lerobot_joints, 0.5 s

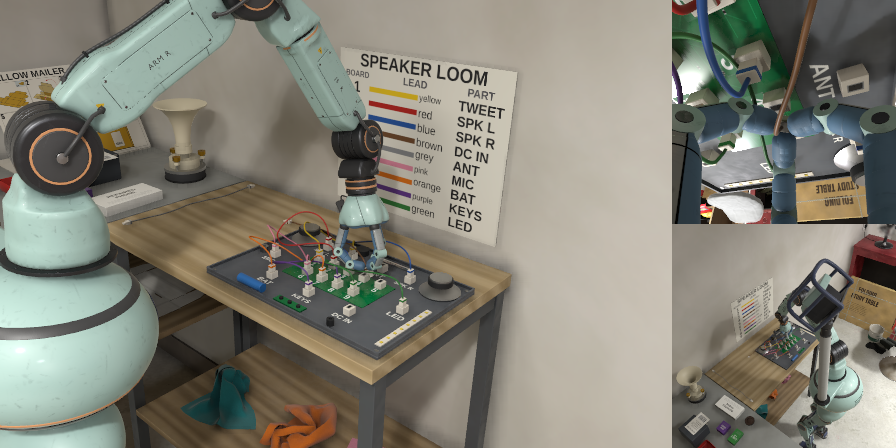R joints 16 44 99 -22 35 52, 467 -206 34, -9 -22 -97, 64 -76 12, 7, tips 0 -13 132, 9 6 132, -9 5 131. Torso joints 306. Base. Camera -412 -900 603, 69 61 -39, 67 -74 2
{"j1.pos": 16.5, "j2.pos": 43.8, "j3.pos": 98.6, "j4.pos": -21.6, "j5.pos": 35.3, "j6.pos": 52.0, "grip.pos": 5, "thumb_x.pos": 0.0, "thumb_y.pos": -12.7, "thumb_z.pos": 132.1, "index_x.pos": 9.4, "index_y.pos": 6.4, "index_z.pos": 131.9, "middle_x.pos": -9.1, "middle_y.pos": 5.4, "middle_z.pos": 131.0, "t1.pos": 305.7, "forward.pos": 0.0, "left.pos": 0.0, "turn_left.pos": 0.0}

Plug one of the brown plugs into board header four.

{"j1.pos": 23.6, "j2.pos": 42.0, "j3.pos": 99.7, "j4.pos": 6.1, "j5.pos": 33.8, "j6.pos": 5.5, "grip.pos": 0, "thumb_x.pos": 0.0, "thumb_y.pos": -9.3, "thumb_z.pos": 130.4, "index_x.pos": 5.2, "index_y.pos": 3.0, "index_z.pos": 129.0, "middle_x.pos": -6.0, "middle_y.pos": 3.6, "middle_z.pos": 129.1, "t1.pos": 305.8, "forward.pos": 0.0, "left.pos": 0.1, "turn_left.pos": 0.0}
